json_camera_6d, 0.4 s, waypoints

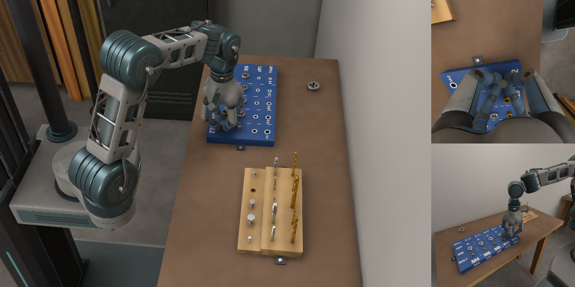R 20 -59 1366, 2 70 71, -49 -61 62, 14, tips 0 -17 157, 17 0 157, 0 16 157, -17 0 157. Base. Camera 980, -2 -70 -71
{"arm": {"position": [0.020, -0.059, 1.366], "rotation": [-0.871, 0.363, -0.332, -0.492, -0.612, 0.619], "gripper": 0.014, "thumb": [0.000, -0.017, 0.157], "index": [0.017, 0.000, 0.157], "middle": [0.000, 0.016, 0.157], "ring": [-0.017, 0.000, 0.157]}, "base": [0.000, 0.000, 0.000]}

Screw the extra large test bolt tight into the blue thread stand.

{"arm": {"position": [0.020, -0.059, 1.365], "rotation": [-0.921, -0.265, 0.286, 0.389, -0.659, 0.643], "gripper": 0.000, "thumb": [0.000, -0.008, 0.152], "index": [0.002, 0.000, 0.149], "middle": [0.000, 0.002, 0.149], "ring": [-0.003, 0.000, 0.149]}, "base": [0.000, 0.000, 0.000]}
